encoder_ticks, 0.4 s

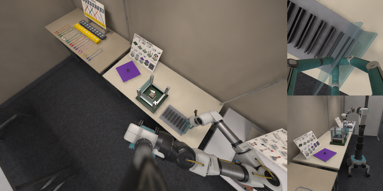R joints 102 86 -121 131 -103 75 -27, 287 -319 985, 0 0 -100, -29 -96 0, 1, tips 0 -9 199, 3 4 199, -5 4 198. Torso joints 493. Base. Head 24 69. Camera 26 11 1992, 33 15 -93, 40 -92 -1
3205,3030,672,3540,881,2905,1742,1,0,-9,199,3,4,199,-5,4,198,493,0,0,2048,2319,2830

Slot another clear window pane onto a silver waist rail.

3261,3042,751,3569,970,3008,1742,5,0,4,194,-12,-7,191,8,-5,192,493,0,0,2048,2319,2830
